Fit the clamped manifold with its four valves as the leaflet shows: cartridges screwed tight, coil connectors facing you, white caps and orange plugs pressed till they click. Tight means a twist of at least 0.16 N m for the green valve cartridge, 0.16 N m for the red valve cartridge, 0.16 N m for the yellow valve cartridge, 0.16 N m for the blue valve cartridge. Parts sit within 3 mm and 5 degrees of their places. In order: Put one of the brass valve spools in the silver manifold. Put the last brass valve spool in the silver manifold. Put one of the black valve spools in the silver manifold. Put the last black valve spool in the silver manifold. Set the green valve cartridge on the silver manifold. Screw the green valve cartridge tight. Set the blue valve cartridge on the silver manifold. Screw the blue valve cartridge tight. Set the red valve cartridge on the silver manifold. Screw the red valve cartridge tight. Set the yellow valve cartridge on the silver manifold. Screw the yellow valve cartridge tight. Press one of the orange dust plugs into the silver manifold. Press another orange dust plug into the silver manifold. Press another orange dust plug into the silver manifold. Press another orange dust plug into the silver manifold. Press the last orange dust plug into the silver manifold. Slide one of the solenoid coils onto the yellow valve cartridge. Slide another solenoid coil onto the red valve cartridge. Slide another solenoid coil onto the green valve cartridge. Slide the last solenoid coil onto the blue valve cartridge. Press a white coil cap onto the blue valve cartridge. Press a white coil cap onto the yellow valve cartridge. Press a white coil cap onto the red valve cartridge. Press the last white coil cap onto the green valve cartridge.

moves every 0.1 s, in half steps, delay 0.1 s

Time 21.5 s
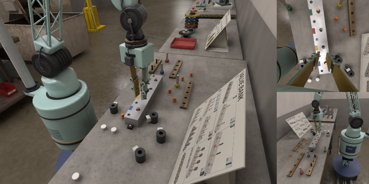C536 R494617414500600498577499437031e438429429

R524502617
R524502617
R524500617
R525500621
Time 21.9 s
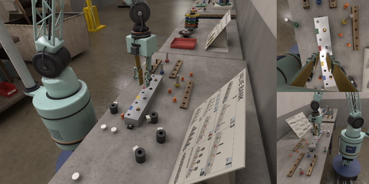C536 R500616438500600497577498437031e441429442

R527502623
R526502625
R527502628
R527502630
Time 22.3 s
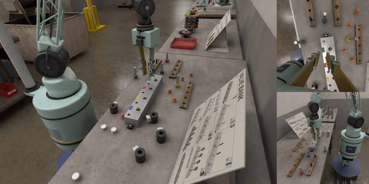C536 R506616463500600497577498437031e444431454

R528502632
R527502634
R525504627
R523508614
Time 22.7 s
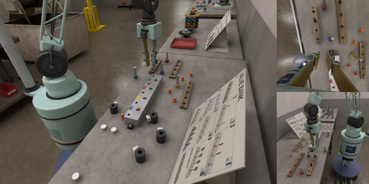C536 R512616490500600497578498437031e449434468

R519516588
R512524556
R506524529
hold
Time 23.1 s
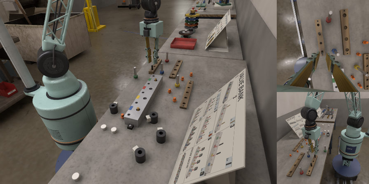C536 R515620506500600498578499437031e454438478

hold
hold
hold
hold
